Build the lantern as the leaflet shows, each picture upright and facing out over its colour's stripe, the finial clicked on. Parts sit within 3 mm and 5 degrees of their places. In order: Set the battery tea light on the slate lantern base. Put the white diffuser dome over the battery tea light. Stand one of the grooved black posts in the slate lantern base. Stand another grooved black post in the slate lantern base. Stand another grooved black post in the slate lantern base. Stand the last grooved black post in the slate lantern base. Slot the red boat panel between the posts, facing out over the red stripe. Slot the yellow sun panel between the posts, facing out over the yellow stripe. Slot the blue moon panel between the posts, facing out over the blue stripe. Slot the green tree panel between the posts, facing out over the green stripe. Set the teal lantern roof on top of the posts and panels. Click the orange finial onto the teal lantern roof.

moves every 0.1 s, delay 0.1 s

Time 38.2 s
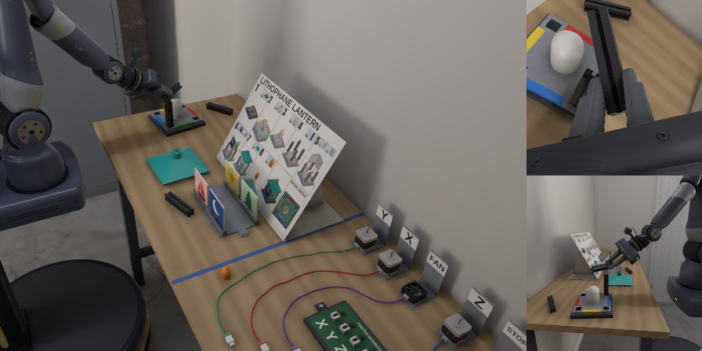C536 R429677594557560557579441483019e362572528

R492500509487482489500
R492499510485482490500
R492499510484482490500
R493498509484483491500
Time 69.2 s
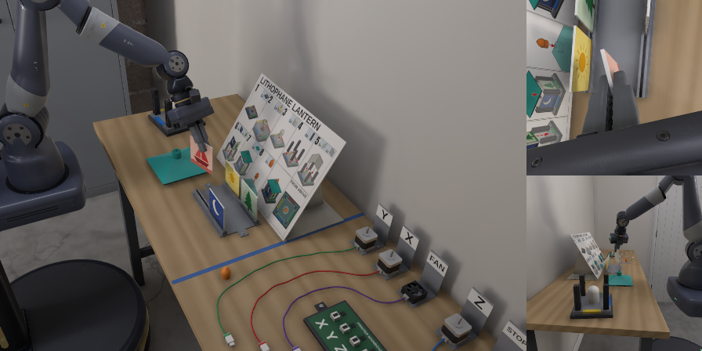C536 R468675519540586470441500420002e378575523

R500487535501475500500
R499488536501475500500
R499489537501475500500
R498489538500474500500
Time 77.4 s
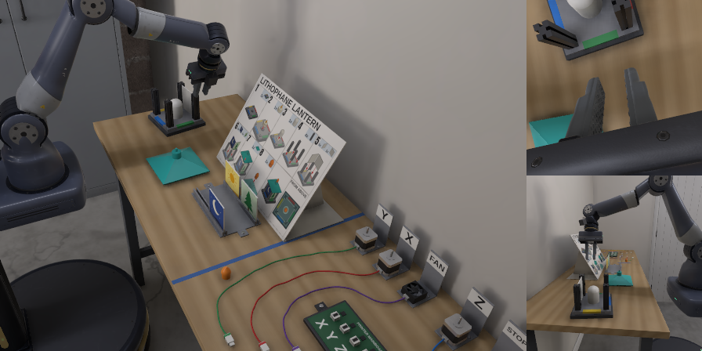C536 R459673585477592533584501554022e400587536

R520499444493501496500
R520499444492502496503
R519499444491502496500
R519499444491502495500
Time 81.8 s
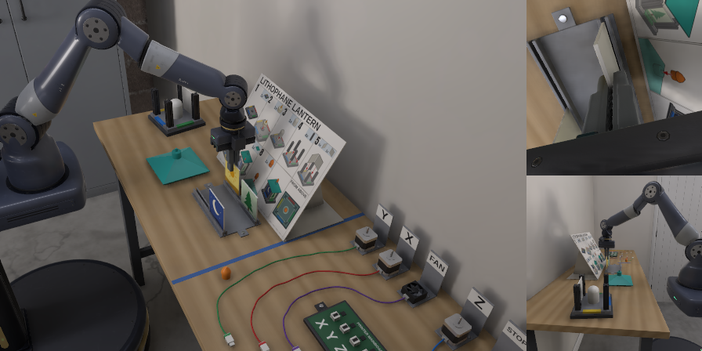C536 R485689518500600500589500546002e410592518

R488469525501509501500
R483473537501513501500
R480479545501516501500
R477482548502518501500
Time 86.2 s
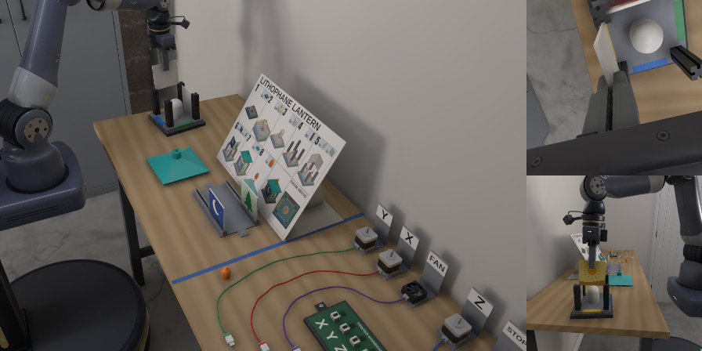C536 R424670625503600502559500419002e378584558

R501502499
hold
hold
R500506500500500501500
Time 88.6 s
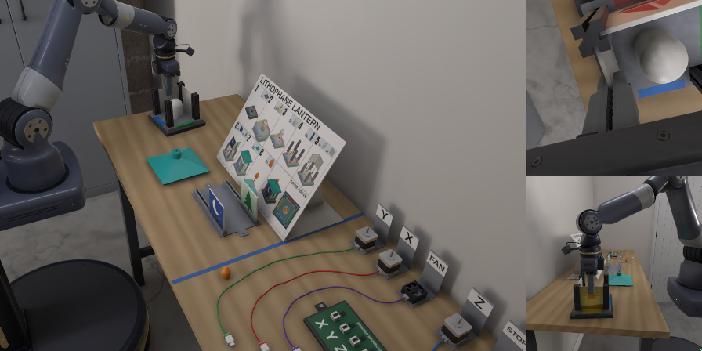C536 R425692625500600500559500419007e383591565

hold
hold
hold
hold
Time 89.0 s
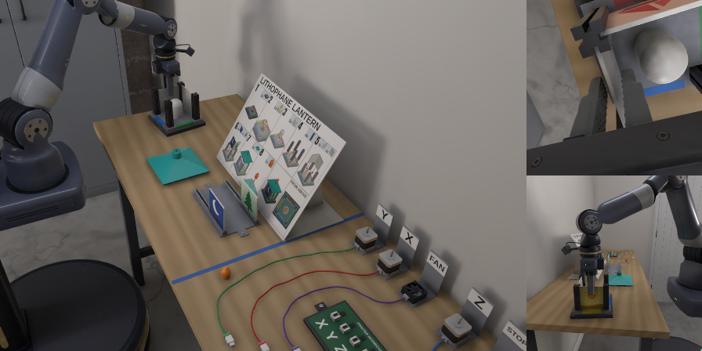C536 R425692625500600500559500419017e383591565

R499489499
R499478498
R501471494500502500500
R504469489500504500500
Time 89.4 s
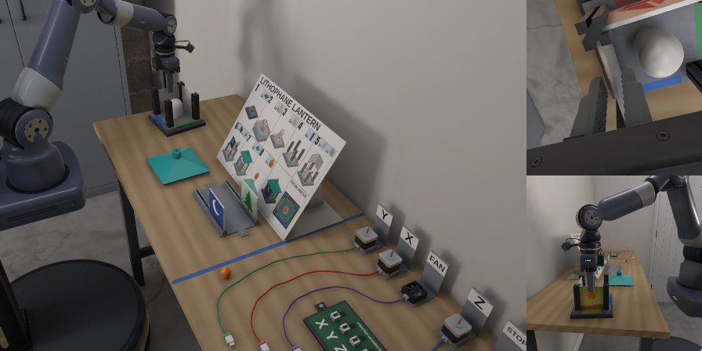C536 R425686625500600500558500419017e382589562

R509473477499508501500
R514480465498511502500
R517487455498515502500
R518492450498517502503
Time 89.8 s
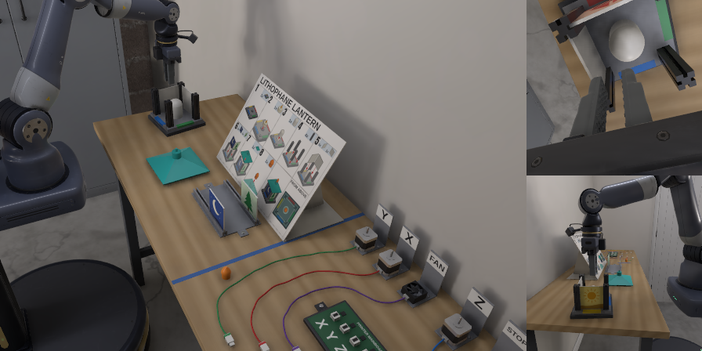C536 R430676614498600498547499412017e382584554

R519495447498517502500
R519496448498517501500
R518497447498518501500
R518498448498518501500
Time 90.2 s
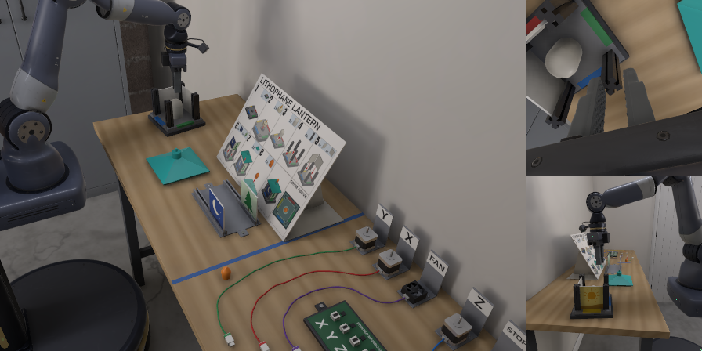C536 R439674592495600497522498402020e383580543

R518498448498518501500
R517498448498517501503
R517498447498517500500
R517498447498518500500
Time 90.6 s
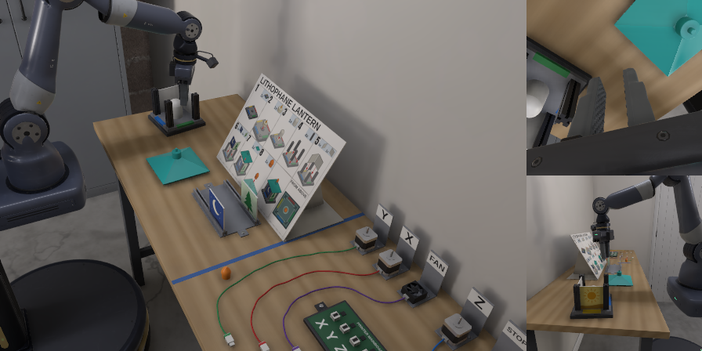C536 R448673569492600496494496400023e385579535

R516499448498518500500
R516499448499517500500
R516499448499517499500
R516499448499518498503
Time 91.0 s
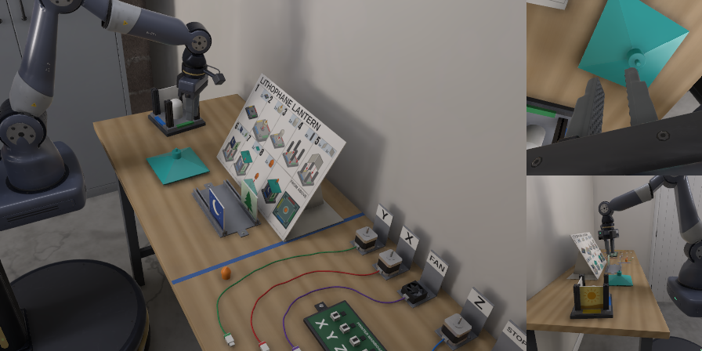C536 R456673547491600497468494405023e389579527

R516499448499518498500
R516499448499517498500
R515499448499517498500
R515499447499518498500
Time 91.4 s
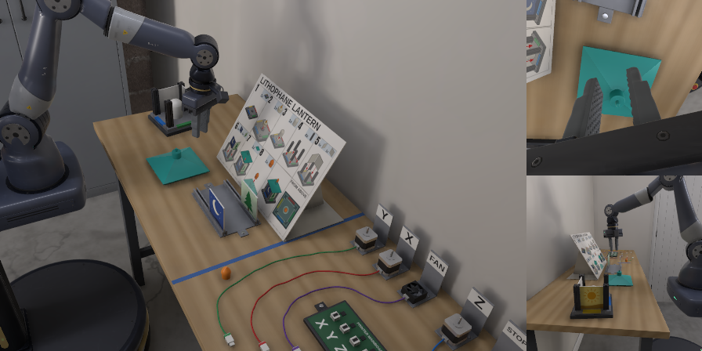C536 R464673524493600498443495418026e392580519

R514500447499517498500
R514501448499517497500
R514503448499517497500
R513506450499517497500
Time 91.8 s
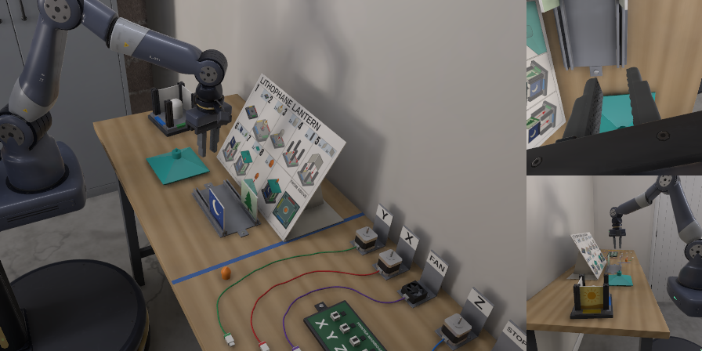C536 R472673502496600499423497436026e398584510

R510511457499514497500
R507516468499511498500
R504520481499506498500
R502521491500503499500
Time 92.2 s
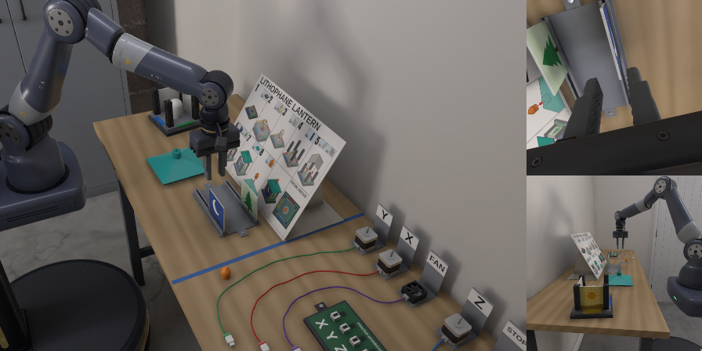C536 R477679485499600499412499452026e403588504

R500512497
hold
hold
hold
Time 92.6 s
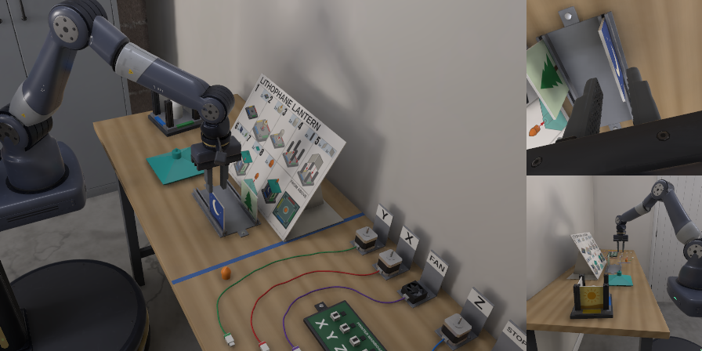C536 R477683483500600499412499453026e404589503

hold
R499500501
R499500502
hold
hold
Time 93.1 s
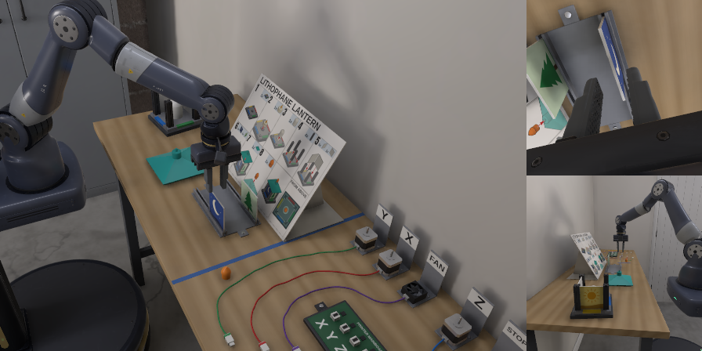C536 R477684484500600499412499453026e404589504

hold
R500508500
R500517500
R499522500
R499522500500500500490
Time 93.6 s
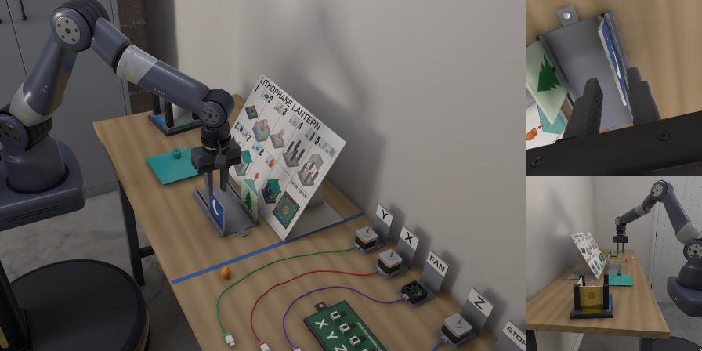C536 R478689484500600499412499453026e406591503

R499519500
R499514500
R499509500
R499506500
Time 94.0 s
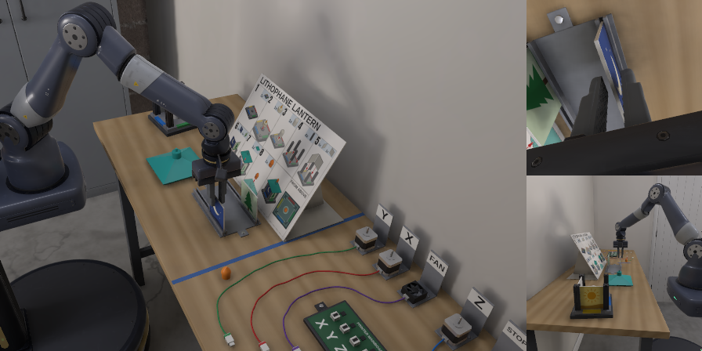C536 R477696484499600499412499453016e409593502

hold
hold
R499499500500500499484
hold
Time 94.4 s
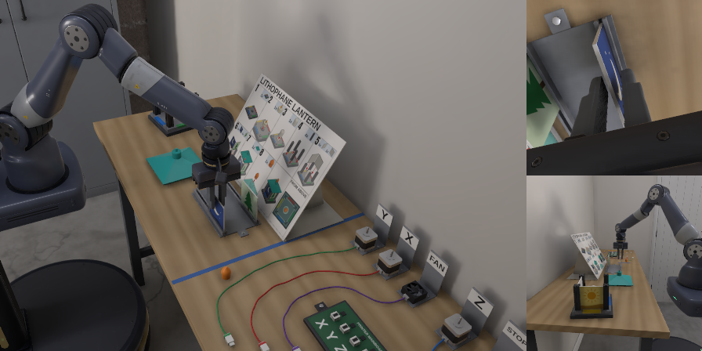C536 R477697484500600499412499453016e409593502

hold
hold
hold
hold
R499489500
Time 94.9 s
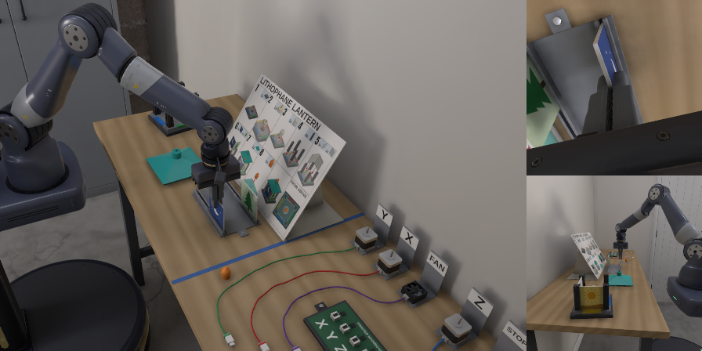C536 R477697484500600500412500453002e409593502

R499478501
R497471506
R495469514
R491470527501499501500
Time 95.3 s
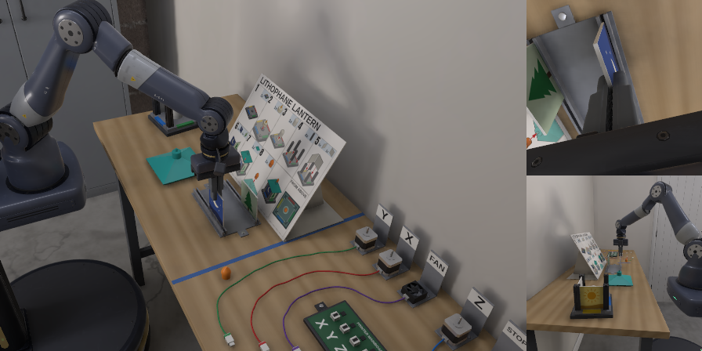C536 R477688486500600499412500453002e404588505

R487474538502499502500
R484479546502499502500
R483483550502499502500
R482485551
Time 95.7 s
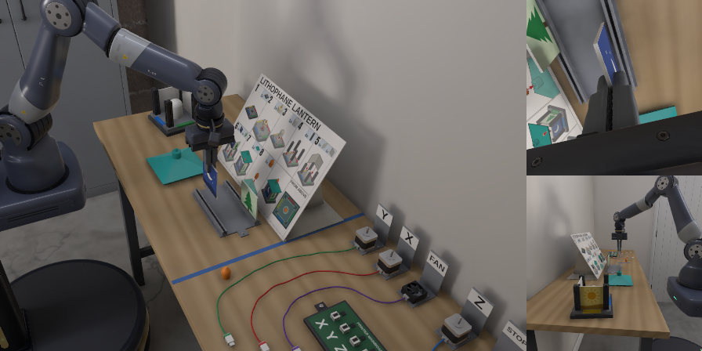C536 R470677503498600501412499452002e395582513

R482487550501498501500
R482488550502498501500
R481488551502498501500
R481488550
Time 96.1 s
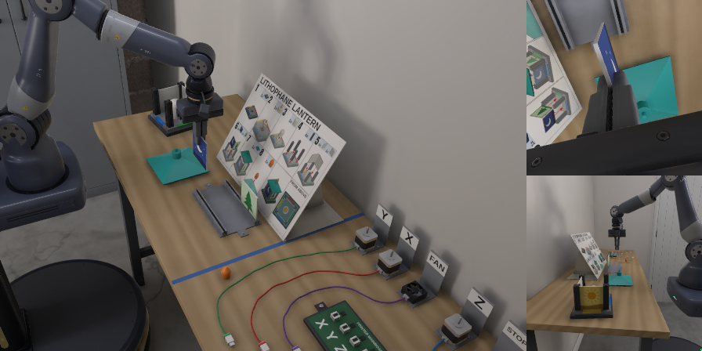C536 R461672525496600503413498450002e386578520

R481488550501499501500
R480489550501498501500
R480489550
R480489550501498500500
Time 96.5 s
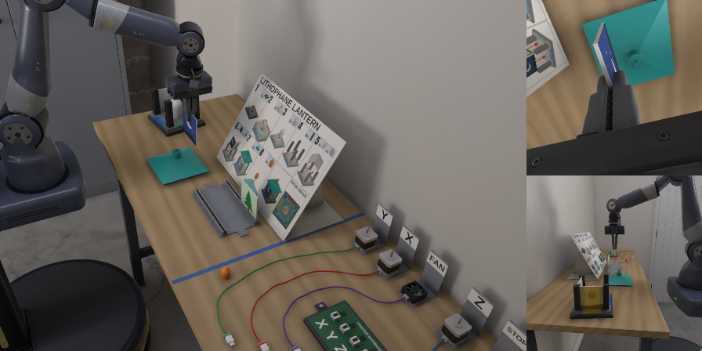C536 R452667546495600503415498448002e379575526

R479489550
R479490548501498500500
R479490549
R479490549501498500500
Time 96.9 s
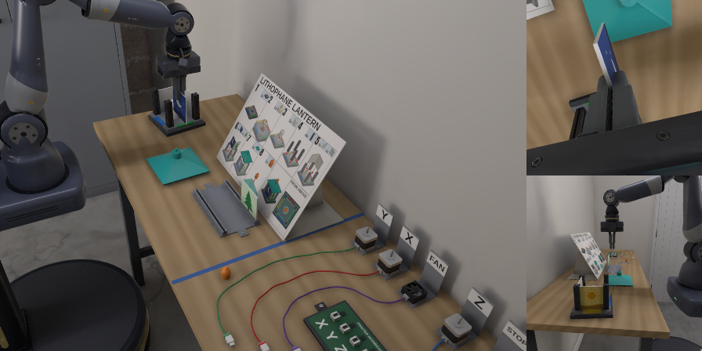C536 R442663568496600504416498445002e374574530

R478490549
R478491549501498500500
R478493548
R478497546502498500500
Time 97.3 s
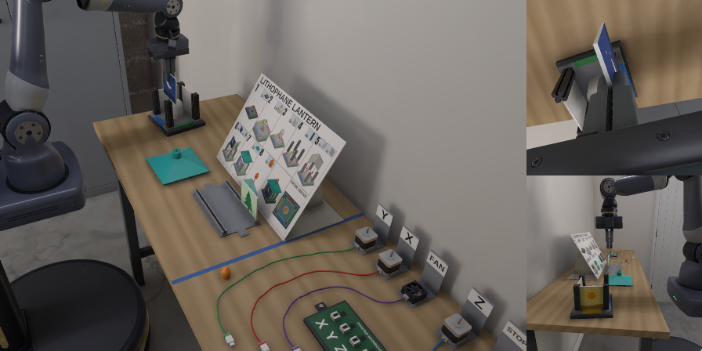C536 R432659589496600504418499443002e372575537

R479501541
R484509532501499500500
R489515522
R494517511
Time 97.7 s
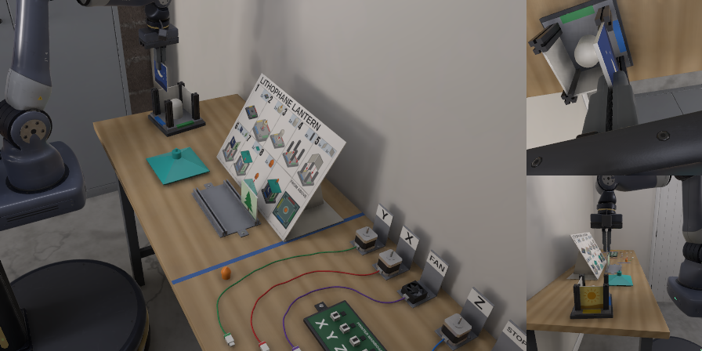C536 R423661606496600505419500442002e373577543

R498515503
R500508500
R500502499
hold
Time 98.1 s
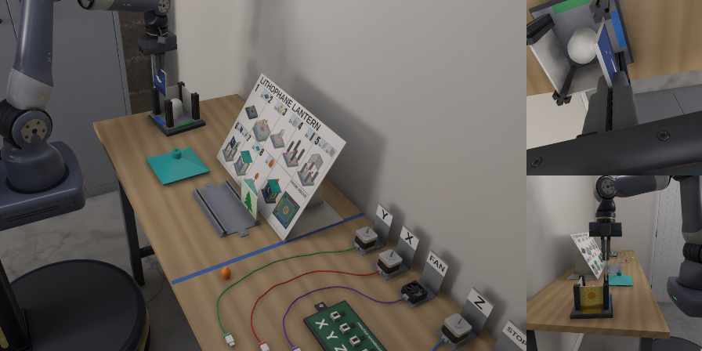C536 R422666608496600505419500442002e374578545

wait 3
R500499498
R500499497
hold
hold
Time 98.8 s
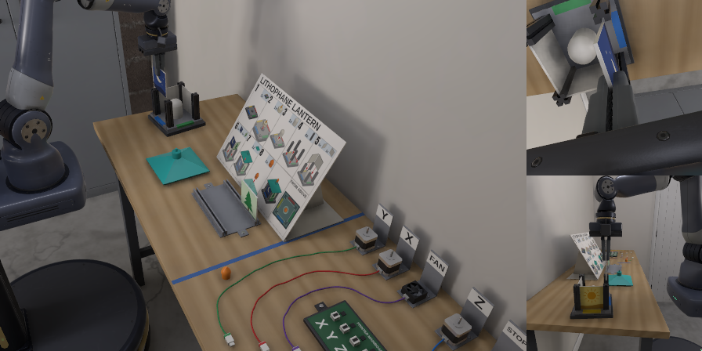C536 R422666607496600505419500442002e374577544

R500500499
hold
R500501499
R500502499
R500504499
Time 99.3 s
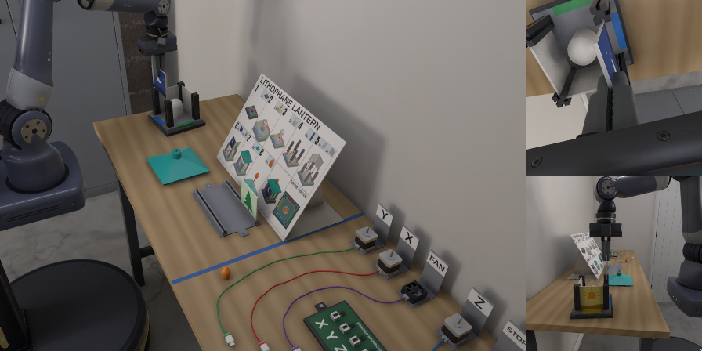C536 R422667607496600505419500442002e374577544

R500505498
R500505498
R501503499499500499500
R500502499498500498500
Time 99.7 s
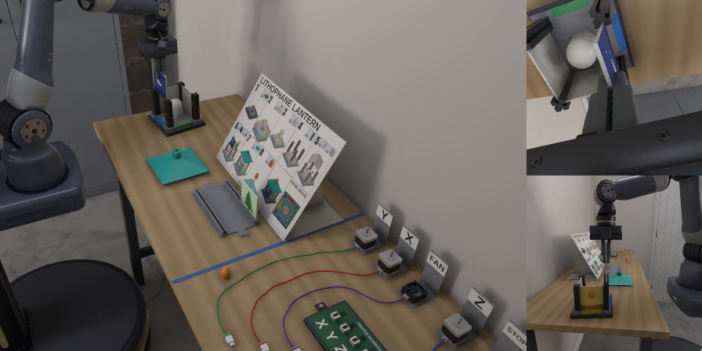C536 R422669607496600505419500442002e374578545

R499502500497500498500
R498503501497500498500
R498503502497500498500
hold
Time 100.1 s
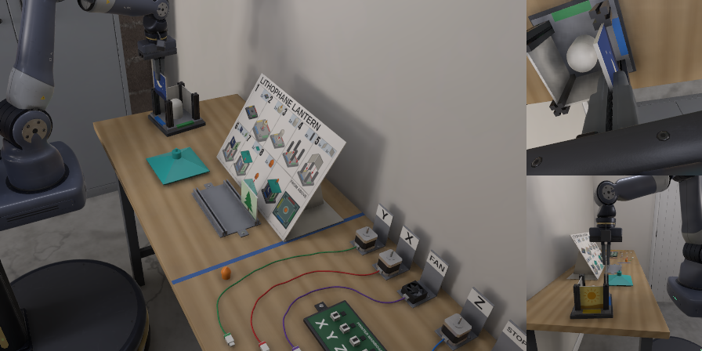C536 R422671608499600500419500442002e374578547

hold
hold
R500506499
R499514499
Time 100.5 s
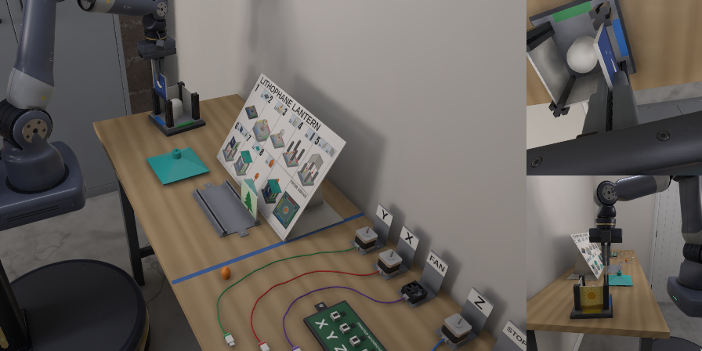C536 R422672608500600500419500442002e374579547

R499521499
R499525499
R500527499500500499500
R500527499
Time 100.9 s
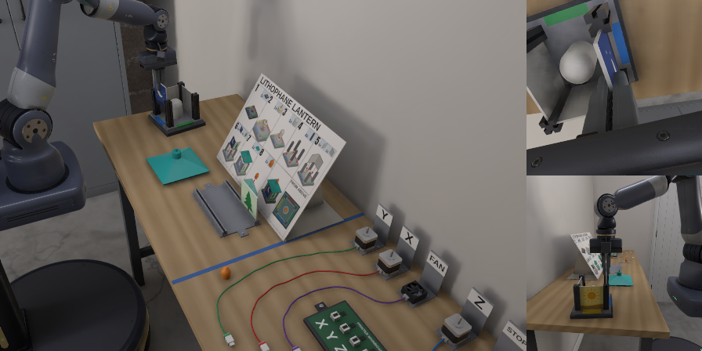C536 R421683608500600500419500442002e377581551

R500522499
R500517499
R500512499
R500508499
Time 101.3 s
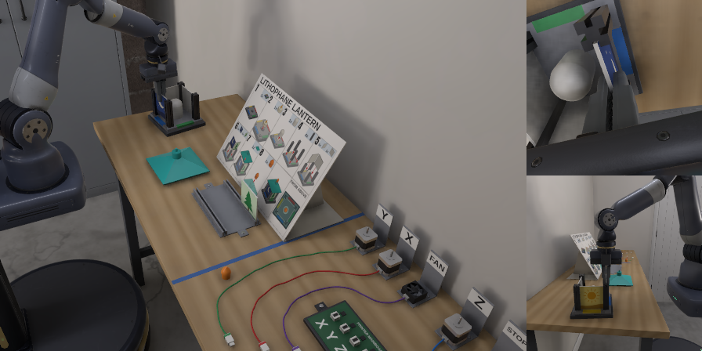C536 R421691608500600500419500442002e379583554

R500505499
R499502499
R499500499
hold
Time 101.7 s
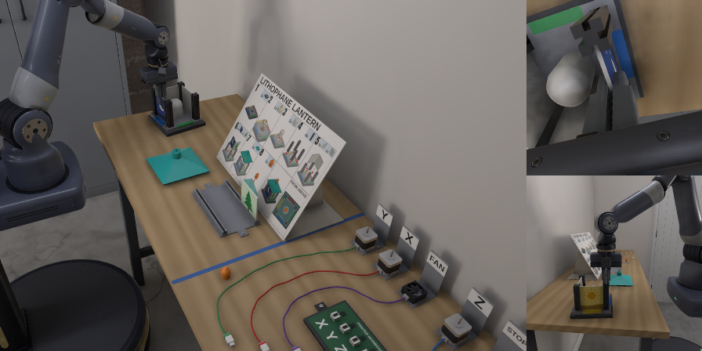C536 R421692608501600500419500442002e380583555

hold
R500500499499500501515
hold
R500500499500500500500
hold
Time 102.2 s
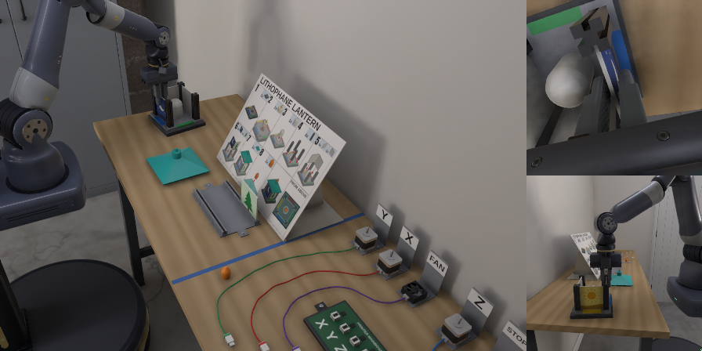C536 R422693608500600499419499442017e380584555

hold
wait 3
R500489499
R500478498
R502471496
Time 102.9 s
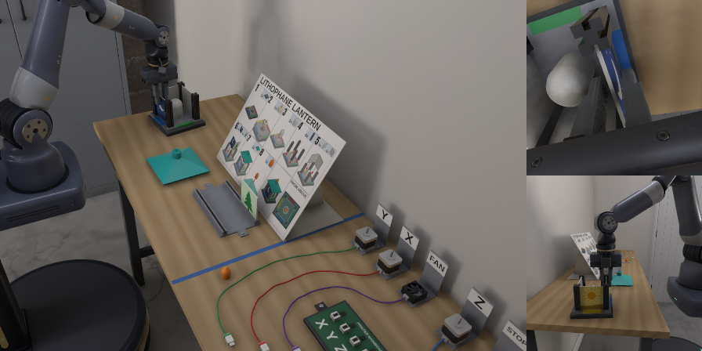C536 R422689608500600499419500442017e378582553

R505470492499500499500
R512474481496500498500
R520481470494501497500
R526488460493502497500
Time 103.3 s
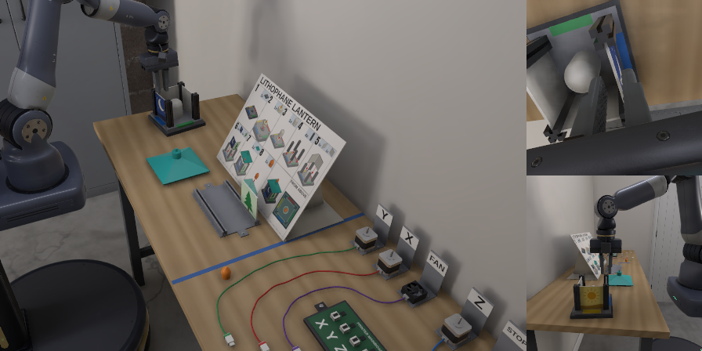C536 R426678602502600496419499442017e377579547

R530493454492501496503
R530497452492501496500
R531498451492502495503
R531499451492502495500
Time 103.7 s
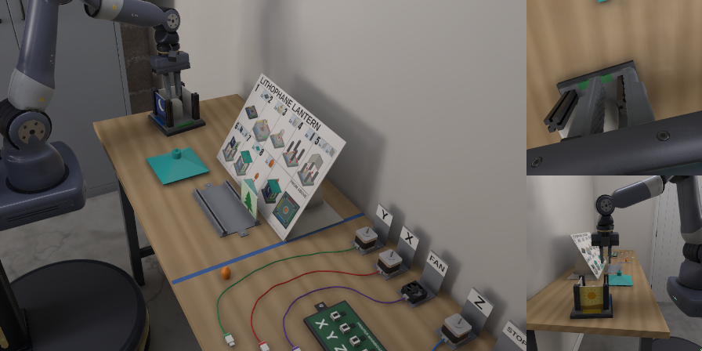C536 R439675583508598484417498444021e379578542

R531499452492501496500
R531500451492501496500
R530500451493502496503
R529500452493502496500
